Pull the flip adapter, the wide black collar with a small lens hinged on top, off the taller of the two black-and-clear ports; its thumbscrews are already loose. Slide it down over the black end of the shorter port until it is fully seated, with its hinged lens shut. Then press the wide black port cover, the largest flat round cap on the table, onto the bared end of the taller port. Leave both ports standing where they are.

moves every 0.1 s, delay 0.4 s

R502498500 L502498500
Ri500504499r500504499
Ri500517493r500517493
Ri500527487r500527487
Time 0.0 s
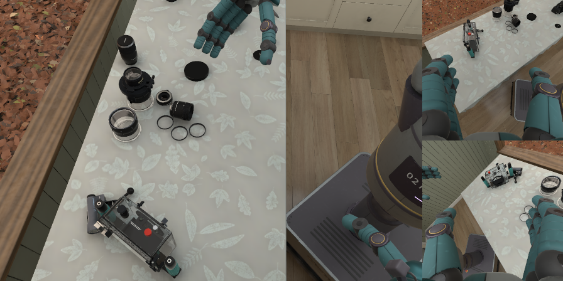C558 R519668429466556425433542561202t500381732i537616735m500616735r463616735e601526459 L557670281444566550568500574202t500620732i537383734m500383734r463383734e673529267

Ri500536478r500536478
hold
Ri500518487r500518487
Ri500510492r500510492
Ri500506495r500506495
hold
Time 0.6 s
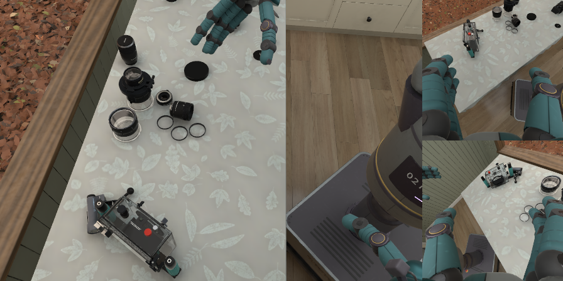C558 R519668429466556425433542561202t500381732i537644722m500616735r463644722e601526459 L557670281445566550568500574202t500620732i537383734m500383734r463383734e674529267

Li500497499r500497499
Li500483493r500483493
Li500472487r500472487
Li500463478r500463478
Li500474482r500474482
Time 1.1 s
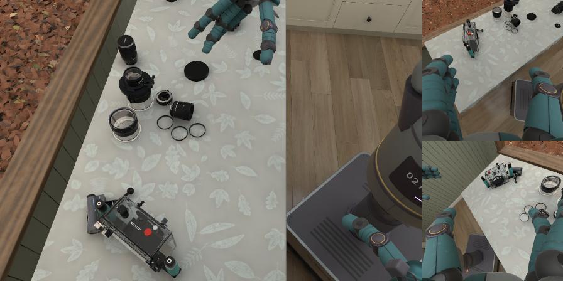C558 R519668429466556425433542561202t500381732i537664707m500616735r463664707e601526459 L557670281445566550568500574202t500620732i537383734m500383734r463383734e674529267

Li500481485r500481485
hold
hold
R500499500 L501500501t500499500m500501500
R494504502501501501500t500506500m500494500 L500505508t500494500m500506500
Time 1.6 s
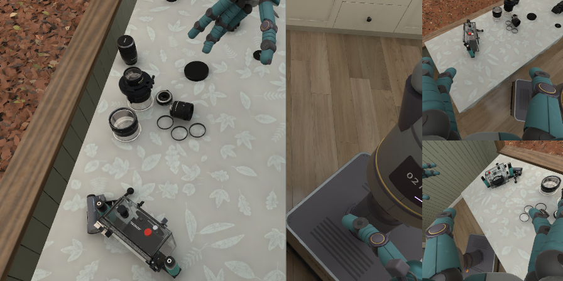C558 R519668429466556425433542561202t500381732i537664707m500616735r463664707e601526459 L557670281445566550567501574202t500620732i537341711m500383734r463341711e674529267

R486510506501502502500t500512500m500489500 L498511517t500488500m500512500
R477517511502504503500t500511500m500489500 L495519529501500501500t500489500m500512500
R470523515504507504500t500509499m500489499 L494525537502500503500t500491500m500511500
R466525517505509505500t500507499m500489499 L494530542503500504500t500493500m500511500
R465525518506511506500t500506500m500489500 L494531542504499505500t500494500m500511500
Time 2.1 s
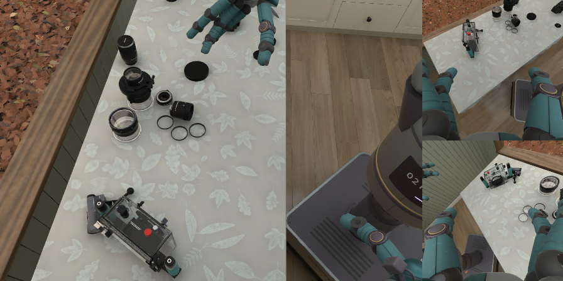C558 R516670430464556425433540562194t500387732i537664707m500610735r463664707e599528461 L556673285445566551568500574194t500613732i537336707m500390735r463336707e672530267

R464525519507512507500t500507500m500490500 L493531543505499505500t500494499m500511499e475533477
R464525520508513507500t500507500m500494500 L493532542506499506500t500493499m500511500e472538477
R463525521508514508500t500508500m500496500 L492533542506499506500t500492499m500512500e469544477
R463525521508514508500m500499500 L491533542506499506500t500491500m500512500
R463525521508514507500t500504501i500497503m500486501r500497503 L490533541506499506500t500491500m500505500
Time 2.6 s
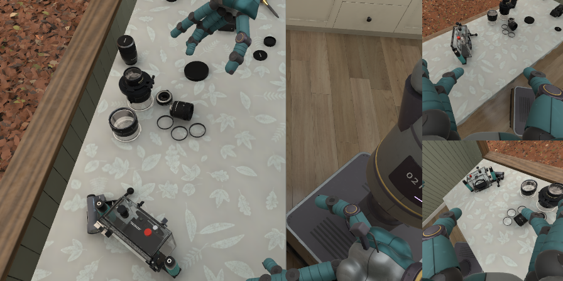C558 R497684439450558435439530573164t500399732i537664707m500592735r463664707e590537468 L551688306441560554568501573164t500601733i537336707m500409735r463336707e662541258

R463525520508513507500t500499500i500501500m500499500r500501500 L489535540506499507500t500491500m500505500
R463525520507513507500t500503500 L487535539506499507500t500491500
R463526519507513507500 L486535538506499507500t500490500
R462526517506512506500i500501499r500501499e477532509 L485533536506499506500t500499500m500505500
R463527515506511505500e476534507 L486530532505499506500t500490500i500506505m500521499r500506505
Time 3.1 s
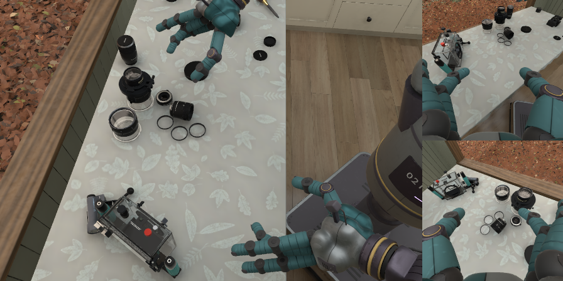C558 R476698450432557454453514587147t500406733i537663707m500582735r463663707e582548474 L544706328435548560568500573138t500589732i537336707m500422734r463336707e644566249

R464525513505508504500 L489523524504499504500t500498500i500499500m500499500r500499500
R469523509503506503500 L493515516503499503500t500499500m500496500
R476517506 L496506507t500499500m500489501
R485511503 Lm500495500
R493504502
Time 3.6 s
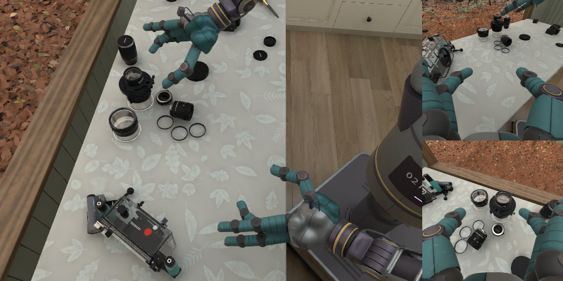C558 R455714459421553471466502594150t500409732i537662708m500587735r463662708e571565479 L536723346431535564568500573114t500579732i537339709m500436734r463339709e627594248

R499499501 Lt500499500
R501497500501501500500
hold
R501498500
hold
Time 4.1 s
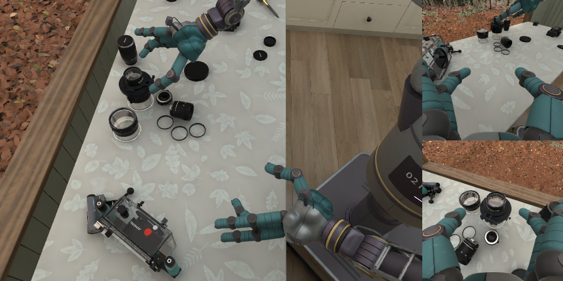C558 R447720461419552473469501595150t500409732i537662708m500587735r463662708e565573479 L535725348430533564567500574125t500578732i537335706m500425735r463335706e626598249

R502497500 L502498500
R503496500 L502497500
hold
L502497500
hold
hold
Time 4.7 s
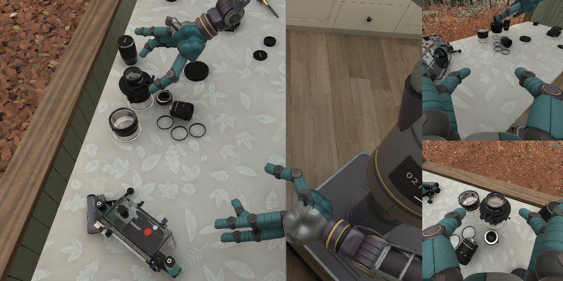C558 R447720461419553474469500595150t500409732i537662708m500587735r463662708e565573479 L535725348430533564567500574125t500578732i537335706m500424735r463335706e626598249

R497502500t500504499i500502498m500495500r500502498
R492507501t500505499
R487513500m500495500
R484517499t500503500m500496500
R483518498
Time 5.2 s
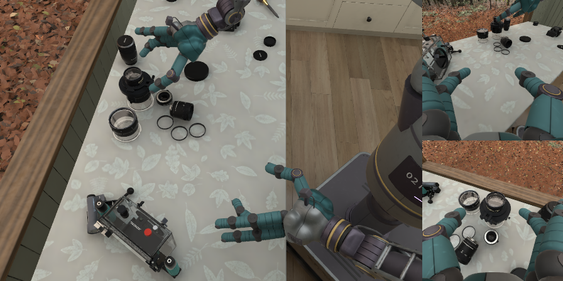C558 R447720461419553474469500595150t500409732i537662708m500587734r463662708e565573479 L535725348430533564567500574125t500578732i537335706m500424735r463335706e626597249

R484516498t500503500
R487512498t500499500e491520500
R490510497t500505501i500501499m500490501r500501499
R493507498t500501500i500503497m500497500r500503497
R494505497t500505500m500495500
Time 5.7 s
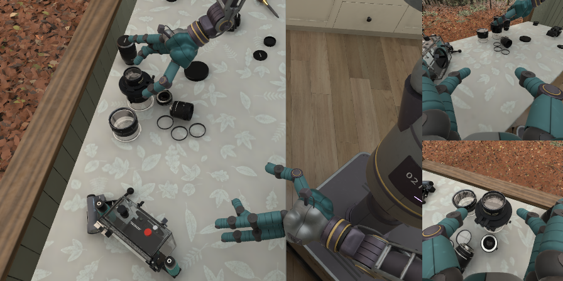C558 R439729461419553473468500595138t500414732i537661709m500581734r463661709e561582479 L535725348430533564567500574125t500578732i537335706m500424735r463335706e626597249

R497501499t500504500m500496500
R499499499t500504500
Rt500504500m500495500
Rt500504500m500500499
Rt500504500m500501500
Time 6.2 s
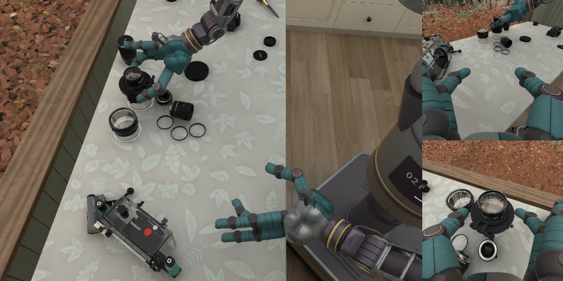C558 R433735459419553473469500595127t500419732i537660710m500574735r463660710e557590479 L535725348430533564567500574125t500578732i537335706m500424735r463335706e626597249

Rt500504500m500501500
Rt500504500
hold
Rt500504500i500503497m500492500r500503497
Rt500516499i500499500m500474498r500499500
R501496500t500528497i500495504m500457493r500495504
R501489500t500532496i500492506m500452491r500492506
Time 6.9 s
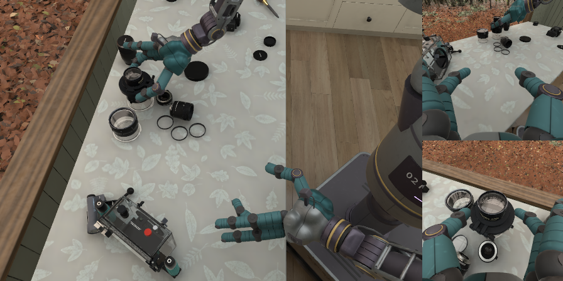C558 R433735459419553474469500595120t500425732i537660710m500573735r463660710e557590479 L535725348430533564567500574125t500578732i537335706m500424735r463335706e626597249

R502479499500500500500t500534496i500493505m500450491r500493505
R502467499t500534496i500495504r500495504
R504459497i500498501r500498501
R508454491500499500500e512468495
R514452483500498500500e515464494
R521457474500496500500i500494503r500494503
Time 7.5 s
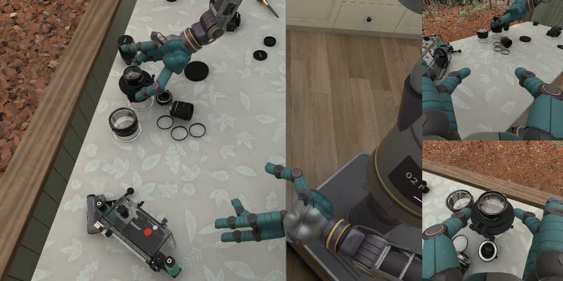C558 R433731459419553474469500595115t500427732i537644723m500570734r463644723e558584478 L535725348430533564568500574125t500578732i537335706m500424735r463335706e626597249

R527465466499494500500i500492504r500492504
R531477460499493500500i500492505r500492505
R533486459499493501500i500492504r500492504
R534493457499492501500e504493497
R534497457499492500500e502497499
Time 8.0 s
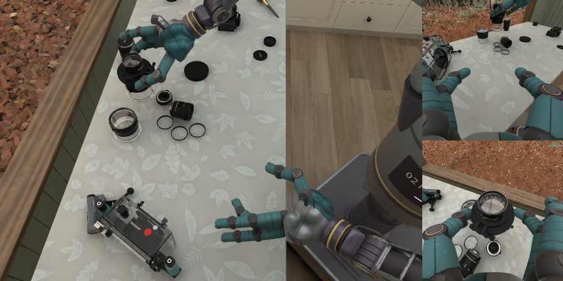C558 R440710451420554473467499594114t500427732i537639725m500570734r463639725e566564473 L535725348430533564568500574125t500578732i537335706m500424735r463335706e626598249

R534501457499492500500i500496502r500496502e499501499
R534504457499492500500i500495502r500495502 L501499501
R535508458499492500500 L497504507
R534509458499493500500 L492510516501499502500
R533512459499494499500e490512498 L485518525502499503500
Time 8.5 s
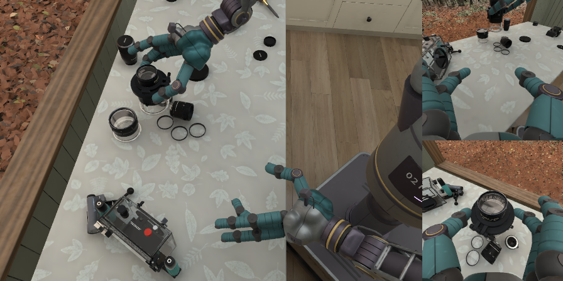C558 R455706432423554465458499591114t500427732i537630730m500570734r463630730e568558469 L535725348430533564568500574125t500578732i537335706m500424735r463335706e626598249

R533514458499495499500e488516499 L480525530503499504500
R534516459 L474529532504499504500
R533517459 L471531530505499505500
R532520461 L467529522505499505500
R530522464e478532494 L466525515504498504500
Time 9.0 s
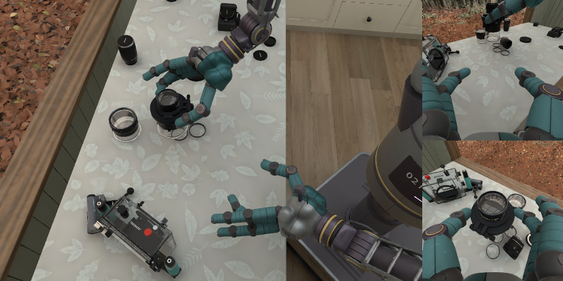C558 R474713409427553457448499585114t500427732i537624732m500570734r463624732e564560466 L530731356430530564568500574125t500578732i537335706m500424735r463335706e618610254

R524523473 L472516510502498503500
R516521483 L481508508501498502500
R509518492 L490501504
R505515497
R502510499
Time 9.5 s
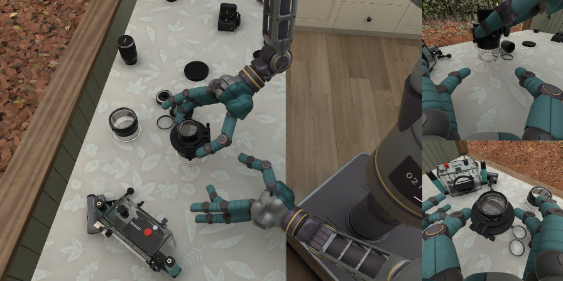C558 R489723391428553456447499585114t500427732i537624732m500570734r463624732e555570462 L514745368428519567568500573125t500578732i537335706m500424735r463335706e611633262

R502506500
R502501500500499500500
hold
R502499501
hold
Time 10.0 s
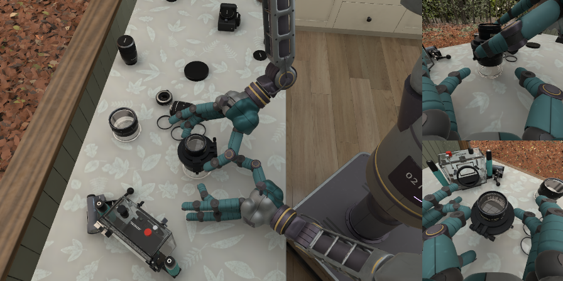C558 R493734386428553454446500584114t500427732i537624732m500570734r463624732e548583462 L509748370427517566567500574125t500578732i537335706m500424735r463335706e610638266

L500498501t500498500m500503500
L495499503501500501500t500495500m500505500
L488500506501500502500t500496500m500505500
L481501511502500502500t500497500m500505500
L477500515502500502500t500498500m500505500
L477500516502500502500t500496500
